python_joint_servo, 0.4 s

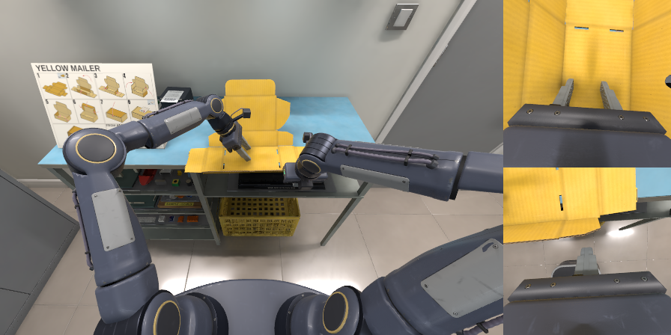R joints 26 18 54 118 -53 53 54, 429 -146 27, 34 1 -94, 2 -100 0, 0. L joints 9 52 41 68 -24 65 -62, 579 15 18, 1 -51 -86, -100 0 -1, 49. Torso joints 373. Base. Head 0 49. Camera 51 0 535, 66 0 -75, 0 -100 0
right.servo_j([0.457, 0.312, 0.943, 2.053, -0.927, 0.931, 0.951])
right.gripper.move(0.000)
left.servo_j([0.151, 0.916, 0.721, 1.191, -0.421, 1.138, -1.083])
left.gripper.move(0.049)
torso.move(0.373)
base.move(0.000, 0.000, 0.000)
head.move(-0.002, 0.849)

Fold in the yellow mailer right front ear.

right.servo_j([0.454, 0.413, 0.914, 1.873, -0.909, 0.970, 0.835])
left.servo_j([0.151, 0.918, 0.716, 1.203, -0.426, 1.129, -1.080])
left.gripper.move(0.050)
head.move(-0.003, 0.850)
